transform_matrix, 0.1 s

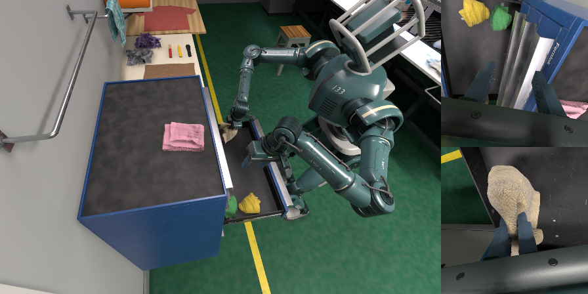R 452 -185 723, 9 -34 -94, 1 94 -34, 10. L 502 271 1017, 25 -15 -96, 97 0 25, 52. Base. Camera 712 651 1639, -15 -60 -79, -98 19 4
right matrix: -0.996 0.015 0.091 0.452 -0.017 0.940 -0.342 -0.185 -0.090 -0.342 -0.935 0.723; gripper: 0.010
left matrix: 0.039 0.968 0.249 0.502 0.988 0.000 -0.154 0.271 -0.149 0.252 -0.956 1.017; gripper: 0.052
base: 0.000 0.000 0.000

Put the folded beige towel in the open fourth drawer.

right matrix: -0.996 0.015 0.091 0.452 -0.021 0.924 -0.382 -0.174 -0.089 -0.383 -0.920 0.713; gripper: 0.001
left matrix: 0.040 0.968 0.249 0.501 0.988 -0.001 -0.154 0.271 -0.149 0.252 -0.956 1.017
